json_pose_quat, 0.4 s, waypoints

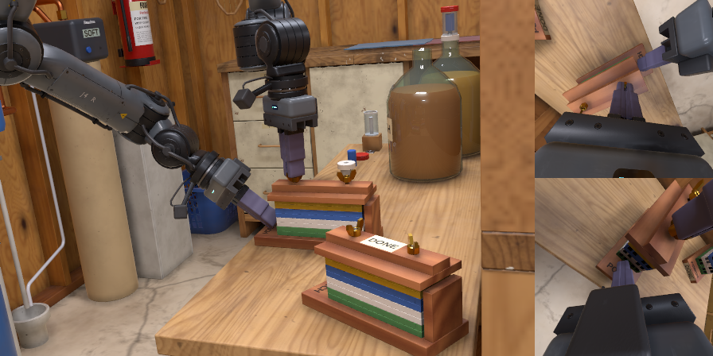R 101 66 757, 74 13 -66, 59 -61 53, 0. L 153 63 848, 0 -1 -100, -76 65 0, 3. Base. Camera 495 -854 1111, -38 89 -27, 93 36 -10
{"right": {"position": [0.101, 0.066, 0.757], "rotation": [0.125, 0.807, 0.424, 0.392], "gripper": 0.000}, "left": {"position": [0.153, 0.063, 0.848], "rotation": [0.003, 0.418, -0.909, 0.003], "gripper": 0.003}, "base": [0.000, 0.000, 0.000]}

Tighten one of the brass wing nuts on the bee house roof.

{"right": {"position": [0.101, 0.066, 0.753], "rotation": [0.122, 0.810, 0.423, 0.388]}, "left": {"position": [0.154, 0.063, 0.848], "rotation": [0.004, -0.047, -0.999, 0.001], "gripper": 0.000}, "base": [-0.001, 0.000, 0.000]}
